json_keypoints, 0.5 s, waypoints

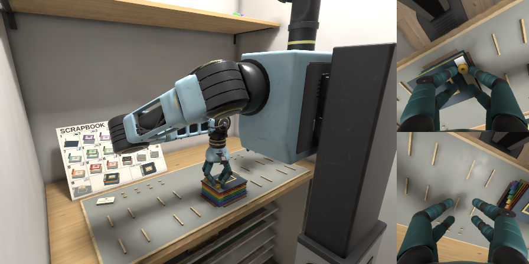R 357 -224 142, 0 0 -100, -38 92 0, 32, tips 19 -24 131, 19 24 131, -19 24 131, -19 -24 131. L 289 55 99, -1 0 -100, 46 89 0, 16, tips 19 17 131, 19 -16 131, -19 -17 131, -19 17 131. Base. Camera -256 520 501, 78 -55 -29, -58 -81 -1
{"right": {"points": [357.0, -224.0, 262.2, 366.9, -248.0, 142.2, 347.1, -200.1, 142.2], "thumb": [18.6, -23.9, 131.3], "index": [18.6, 24.1, 130.7], "middle": [-18.6, 24.0, 130.9], "ring": [-18.6, -23.6, 131.1]}, "left": {"points": [289.2, 54.3, 218.9, 296.9, 70.9, 98.9, 280.2, 38.5, 98.9], "thumb": [18.7, 16.6, 131.0], "index": [18.6, -16.1, 131.2], "middle": [-18.6, -16.7, 131.1], "ring": [-18.6, 16.7, 130.9]}, "base": [0.0, 0.0, 0.000]}

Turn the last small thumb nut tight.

{"right": {"points": [356.9, -224.0, 262.1, 366.9, -248.1, 142.2, 347.1, -200.3, 142.1], "thumb": [18.8, -23.7, 131.4], "index": [18.6, 24.2, 130.6], "middle": [-18.6, 24.4, 131.0], "ring": [-18.6, -23.9, 131.2]}, "left": {"points": [273.3, 44.6, 213.5, 283.2, 45.7, 93.5, 263.3, 43.8, 93.5], "thumb": [18.7, 10.5, 128.7], "index": [18.6, -6.9, 127.9], "middle": [-18.6, -7.4, 127.9], "ring": [-18.6, 8.5, 127.7]}, "base": [0.1, 0.0, 0.000]}
